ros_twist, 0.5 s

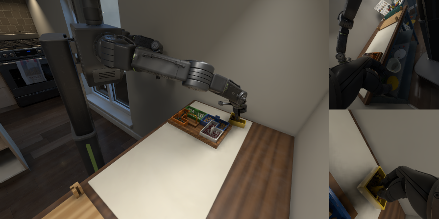R 659 -423 55, 15 -27 -95, 87 49 0, 3, tips 13 29 104, 20 44 105, 6 44 105, -8 34 51, -16 31 49. L 414 81 169, 0 1 -100, 32 95 0, 24, tips 13 -21 104, 20 -57 105, 5 -57 105, -8 -34 55, -17 -32 50. Base. Camera -69 -778 534, 45 71 -54, 85 -52 4

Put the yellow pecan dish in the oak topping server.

right_twist: {linear: {x: -0.070, y: 0.015, z: 0.148}, angular: {x: 0.01, y: -0.01, z: 0.40}}
right_gripper: {position: 0.000}
right_thumb: {thumb_x: 0.000, thumb_y: 0.000, thumb_z: 0.000}
right_index: {index_x: 0.000, index_y: 0.000, index_z: 0.000}
right_middle: {middle_x: 0.000, middle_y: 0.000, middle_z: 0.000}
right_ring: {ring_x: 0.000, ring_y: 0.000, ring_z: 0.000}
right_little: {little_x: 0.000, little_y: 0.000, little_z: 0.000}
left_twist: {linear: {x: 0.000, y: 0.000, z: 0.000}, angular: {x: 0.00, y: 0.00, z: 0.00}}
left_gripper: {position: 0.024}
left_thumb: {thumb_x: 0.000, thumb_y: 0.000, thumb_z: 0.000}
left_index: {index_x: 0.000, index_y: 0.000, index_z: 0.000}
left_middle: {middle_x: 0.000, middle_y: 0.000, middle_z: 0.000}
left_ring: {ring_x: 0.000, ring_y: 0.000, ring_z: 0.000}
left_little: {little_x: 0.000, little_y: 0.000, little_z: 0.000}
cmd_vel: {linear: {x: 0.000, y: 0.000}, angular: {z: 0.000}}
